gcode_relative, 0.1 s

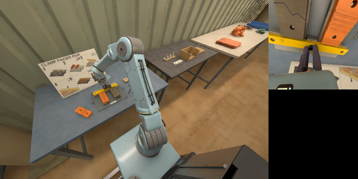R 572 71 63, -1 0 -100, -44 90 1, 11. Base. Camera 5 142 635, 55 -36 -76, -55 -84 0

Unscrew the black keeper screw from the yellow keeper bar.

G91 G1 X-0.3 Y-1.0 Z0.1 A0.1 B-0.1 C11.5 S0.2
